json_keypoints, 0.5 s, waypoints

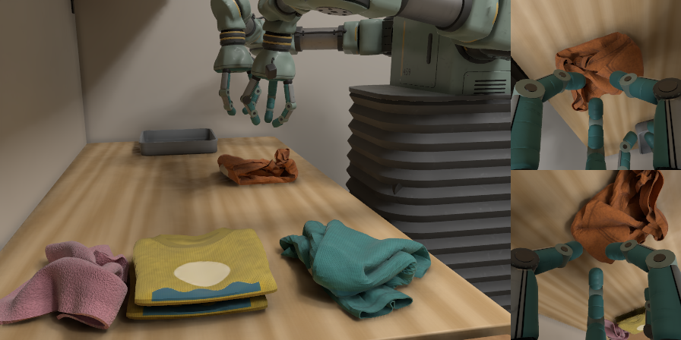R 494 -123 153, -3 11 -99, -41 91 11, 29, tips 0 -25 144, 18 10 144, -19 11 144. L 442 -6 144, 10 -11 -99, 97 25 7, 30, tips 0 26 144, 19 -11 144, -19 -11 144. Base. Camera 643 1003 289, -16 -96 -24, -99 17 0
{"right": {"points": [497.7, -135.8, 272.0, 504.0, -145.1, 150.1, 483.9, -100.7, 155.5], "thumb": [0.0, -25.1, 144.4], "index": [18.1, 10.2, 143.7], "middle": [-18.7, 10.9, 143.9]}, "left": {"points": [430.5, 7.0, 263.2, 466.0, 0.6, 146.1, 418.0, -12.0, 142.8], "thumb": [0.0, 25.7, 144.5], "index": [18.8, -10.7, 143.6], "middle": [-18.5, -10.6, 143.5]}, "base": [0.0, 0.0, 0.000]}

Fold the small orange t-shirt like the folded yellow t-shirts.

{"right": {"points": [531.9, -72.0, 237.8, 532.3, -73.2, 116.5, 507.1, -48.0, 121.5], "thumb": [0.0, -21.1, 145.0], "index": [15.2, 8.8, 144.1], "middle": [-15.0, 9.0, 144.4]}, "left": {"points": [406.4, 8.2, 226.1, 443.3, 7.2, 110.5, 413.6, -13.8, 106.9], "thumb": [0.0, 20.7, 145.1], "index": [14.8, -8.7, 143.9], "middle": [-15.6, -9.2, 143.9]}}
